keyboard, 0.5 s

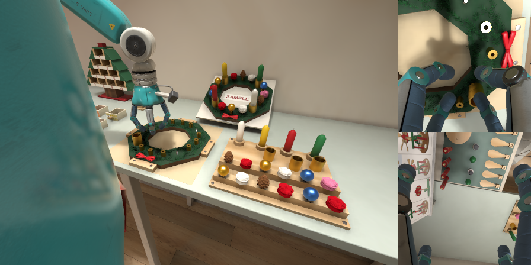R 512 -93 -59, 0 100 0, -55 0 83, 126, tips 0 -73 123, 72 0 123, 0 72 123, -72 0 123. L -137 239 434, -1 100 1, 25 1 -97, 35, tips 0 24 123, 24 0 123, 0 -25 123, -24 0 124. Base. Head 57 31. Camera 314, 0 51 86, 100 0 0

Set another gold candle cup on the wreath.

L> d123 r5 s22 q39
